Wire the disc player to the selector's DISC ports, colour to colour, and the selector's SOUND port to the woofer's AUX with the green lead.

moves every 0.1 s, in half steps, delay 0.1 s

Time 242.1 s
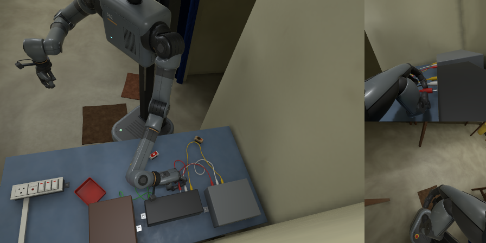C556 R365721424539583460440556557006t517530608i525562609m506544575r487540567e364689517 L531751320553583482426535443000t517466608i525445609m506455563r486457556e499708400

L498500499
L499500494
hold
L502500494
L502500494
L502498494
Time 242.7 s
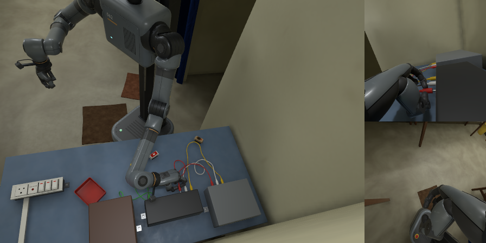C556 R365721424539583460440556557006t517530608i525562609m506544575r487540567e364689517 L531751319553583482426535443000t517466608i525445609m506455563r486457556e499707399

L501500496
L501500496
hold
Lt503492497i499509495
Lt503490496i499511494
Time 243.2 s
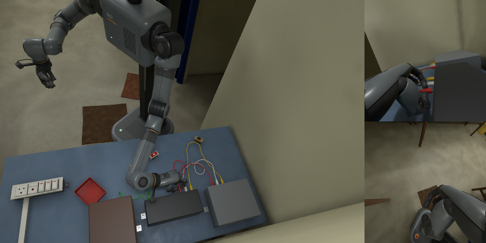C556 R365721425539583460440556557006t517530608i525562609m506544575r487540567e364689517 L532751318553583482426535443000t516465607i525445609m506455563r486457556e499707398

Lt504489495i499512492
Lt504487494i499513491
Lt504486493i499514490
Lt505483491i499517488
L502500494498500499500t505480489i498519486
L503500490497498500500
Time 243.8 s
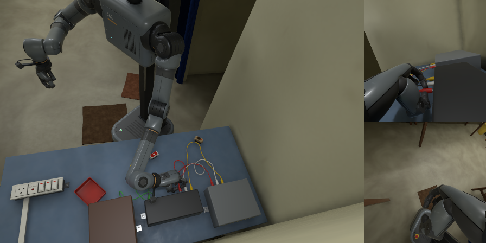C556 R365721425539583460440556557006t517530608i525562609m506544575r487540567e364689517 L532751318553583482426535443000t516465607i525445609m506455563r486457556e499707398

L501500486497496500500i499519485
L500500484496494499500
L501502486496492499500
L500500484496494499500
L501500483496494499500
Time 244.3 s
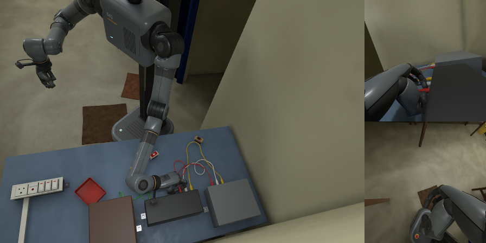C556 R365721425539583460440556557006t517530608i525562609m506544575r487540567e364689517 L532751316555582482429534438000t515464607i525445609m506455563r486457556e498705395

L501502483t506481489i498519486
L501502483497498500500
L501502486
L500500490500500500500
hold
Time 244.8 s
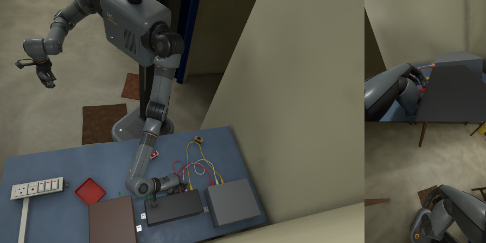C556 R365721425539583460440556557006t517530608i525562609m506544575r487540567e364689517 L532752314556581482432532435000t513462606i525445609m506455563r486457556e497703391

hold
L499498489506496502500
L497496488512494504500
L496498486504492501500
L496500486491492498500
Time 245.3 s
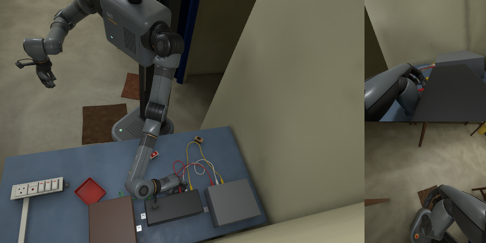C556 R365721425539583460440556557006t517530608i525562609m506544575r487540567e364689517 L532752314555582487433534434000t513462606i525445609m506455563r486457556e496701389

L498504486484500495500
L501506486481510492500
L504504488492520497500
L507502488509522502500
L506498487521510506500
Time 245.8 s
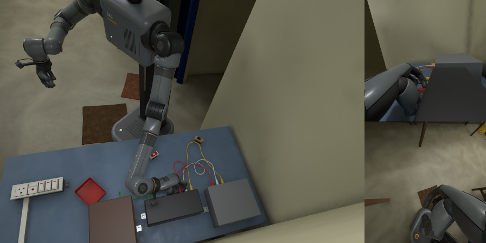C556 R365721425539583460440556557006t517530608i525562609m506544575r487540567e364689517 L532752314557578476432530433000t512461605i525444609m506455563r486457556e497703393

L502496484522496507500
R502500494 L500498484508490503500
L500500484491492498500
L501502486490498497500
hold
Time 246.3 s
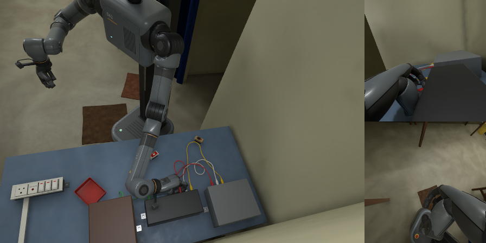C556 R365721425539583460440556557006t517530608i525562609m506544575r487540567e364689517 L533752314555582484432533435000t511461605i525445609m506455563r486457556e497702390

R500500497 L498500486
hold
L500500487
L500500490t509485493i499519488
L499500494503504500500t509486493i499518489
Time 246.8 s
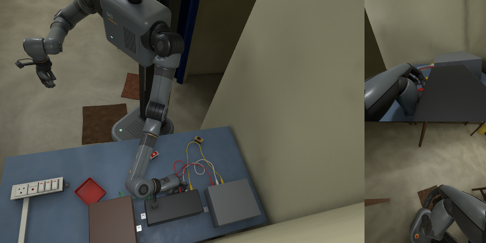C556 R365721425539583460440556557006t517530608i525562609m506544575r487540567e364689517 L532752314556581482432532435000t511461605i525445609m506455563r486457556e497702390

L498500499504506501500i499517489
L499500502t508487493
Li499517489
hold
Lt507487493i499516490
